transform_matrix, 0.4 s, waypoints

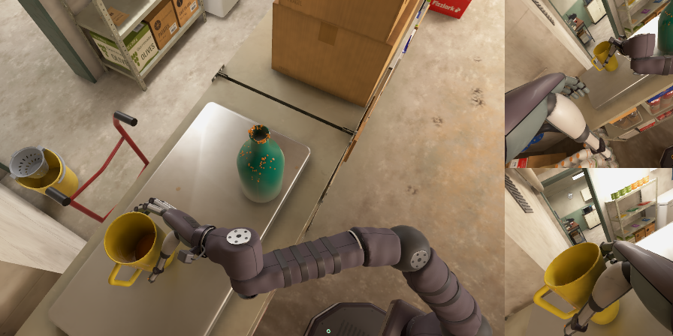R 830 55 1408, 55 67 -50, 78 -62 3, 114, tips 15 -33 133, 21 118 135, 4 118 136, -13 119 131, -29 120 113. L 456 195 1587, 0 0 -100, -100 0 0, 114, tips 15 24 137, 21 -109 141, 4 -109 140, -13 -110 136, -28 -111 118. Camera 522 43 2123, 24 -34 -91, -86 -51 -4
right matrix: 0.288 0.782 0.553 0.830 0.408 -0.623 0.668 0.055 0.866 0.033 -0.498 1.408; gripper: 0.114; thumb: 0.015 -0.033 0.133; index: 0.021 0.118 0.135; middle: 0.004 0.118 0.136; ring: -0.013 0.119 0.131; little: -0.029 0.120 0.113
left matrix: 0.000 -1.000 -0.002 0.456 -1.000 0.000 0.000 0.195 0.000 0.002 -1.000 1.587; gripper: 0.114; thumb: 0.015 0.024 0.137; index: 0.021 -0.109 0.141; middle: 0.004 -0.109 0.140; ring: -0.013 -0.110 0.136; little: -0.028 -0.111 0.118

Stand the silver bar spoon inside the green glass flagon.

right matrix: 0.385 0.707 0.593 0.810 0.386 -0.707 0.593 0.029 0.838 0.000 -0.545 1.500; thumb: 0.015 -0.034 0.133; middle: 0.004 0.117 0.136; ring: -0.013 0.119 0.130
left matrix: 0.000 -1.000 -0.001 0.456 -1.000 0.000 0.000 0.195 0.000 0.001 -1.000 1.588
